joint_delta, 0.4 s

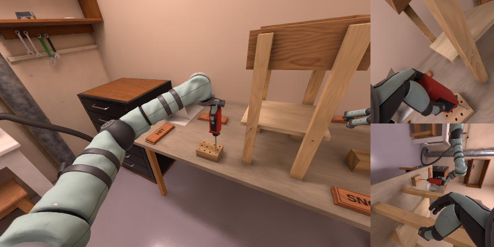R joints 86 65 -45 97 107 -66 -35, 634 -146 1074, 70 0 -71, 0 100 0, 42, tips 13 12 104, 18 66 105, 3 66 105. L joints 87 56 -51 74 88 -87 61, 702 248 972, 0 -2 -100, -100 -1 0, 37, tips 13 -15 104, 18 -64 105, 4 -64 105. Torso joints 168. Base. Head 32 21. Camera 197 49 1304, 69 49 -53, 51 -85 -12

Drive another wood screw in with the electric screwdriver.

R499500500500500501500501t500501500i500500500m500500500 L543499508476538454497485t501481496i499512498m500507498 B500500500 E500500
